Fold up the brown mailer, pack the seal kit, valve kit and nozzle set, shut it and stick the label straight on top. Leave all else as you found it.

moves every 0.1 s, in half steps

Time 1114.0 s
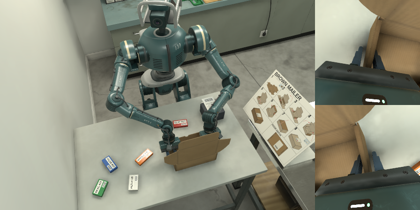C550 R499817417510591459403500476028e429735459 L554819433509593465403500476028e591768514

hold
R499476503 L499466503
R499442507 L497430508
R498412514 L495406521
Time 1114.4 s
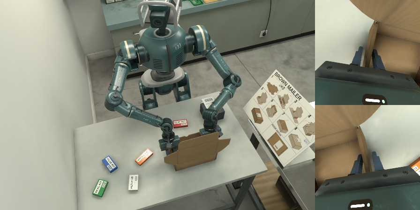C550 R498812417510590458403500476028e427732459 L554812433508593465403500476028e593766514

R492410529 L490408538
R483420538 L493418557
R469438540500502500540 L501432573498498501500
R448462522500506500540 L521448586496498497500
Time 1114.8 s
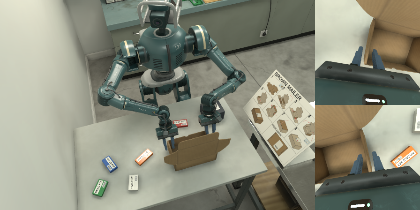C550 R495795425510590457403500476033e419723460 L553794445508593464403499475028e600761517

R428482498500510500540e443482520 L537460591494500496500
R411500475500512500540 L547468588494500496500
R402508462500514500532 L550474585495498498500
R399512455500514500500 L544480570495498498500
